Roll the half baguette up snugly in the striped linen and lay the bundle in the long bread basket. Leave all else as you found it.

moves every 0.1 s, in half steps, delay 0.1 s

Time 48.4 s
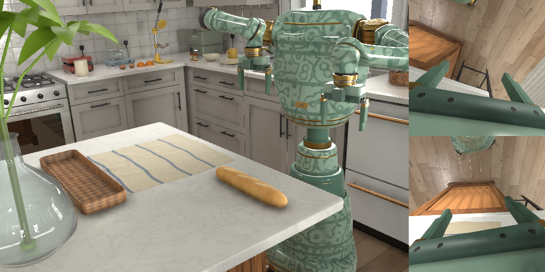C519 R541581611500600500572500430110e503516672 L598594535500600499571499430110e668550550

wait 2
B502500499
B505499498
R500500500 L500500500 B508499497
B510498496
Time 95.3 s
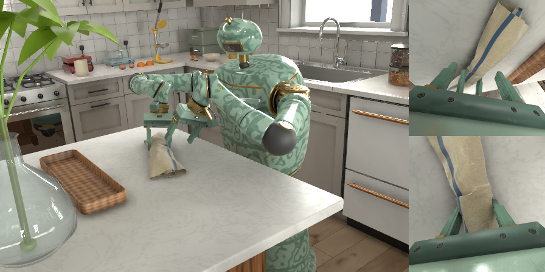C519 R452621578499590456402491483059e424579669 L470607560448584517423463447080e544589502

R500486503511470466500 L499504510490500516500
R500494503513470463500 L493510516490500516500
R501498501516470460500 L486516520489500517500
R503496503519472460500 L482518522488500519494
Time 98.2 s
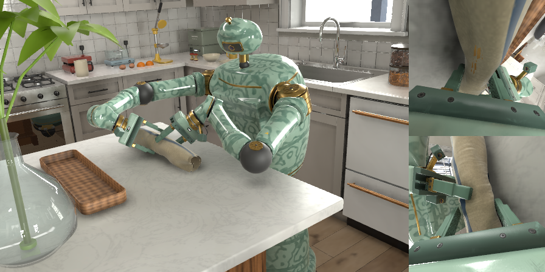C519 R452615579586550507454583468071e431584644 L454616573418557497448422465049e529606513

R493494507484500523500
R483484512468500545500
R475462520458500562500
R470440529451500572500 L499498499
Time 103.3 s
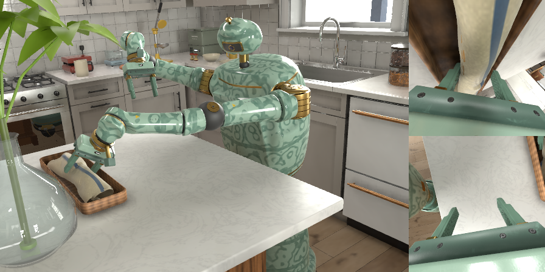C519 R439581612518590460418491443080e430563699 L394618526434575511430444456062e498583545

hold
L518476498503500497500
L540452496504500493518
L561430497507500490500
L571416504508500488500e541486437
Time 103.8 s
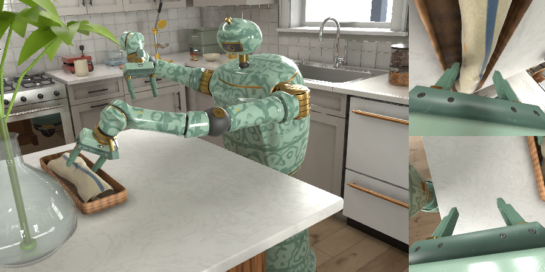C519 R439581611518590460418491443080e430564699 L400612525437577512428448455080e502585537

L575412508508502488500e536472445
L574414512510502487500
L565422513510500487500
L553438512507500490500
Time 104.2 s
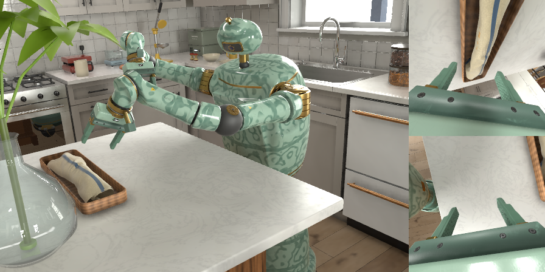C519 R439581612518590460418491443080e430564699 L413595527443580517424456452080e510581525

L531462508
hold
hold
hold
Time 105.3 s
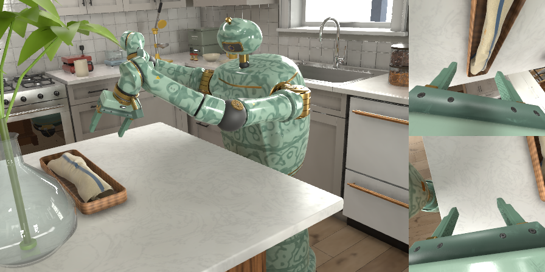C519 R439581612518590460418491443080e430564699 L420587529446582519422461451080e513577523

done
